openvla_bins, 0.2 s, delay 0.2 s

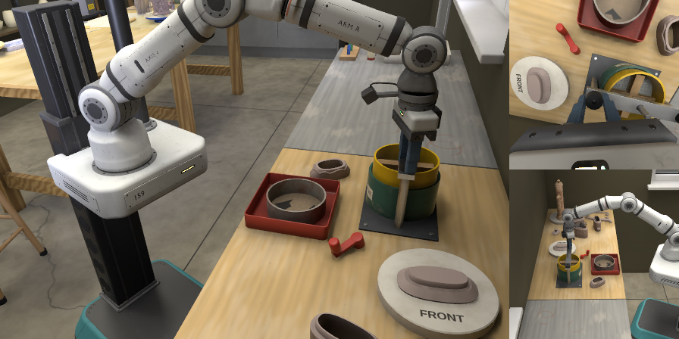R 307 -15 821, 6 86 51, -1 -51 86, 31. Base. Camera 594, -6 -86 -51

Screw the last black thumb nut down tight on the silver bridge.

128 128 128 123 51 82 106 128 128 128
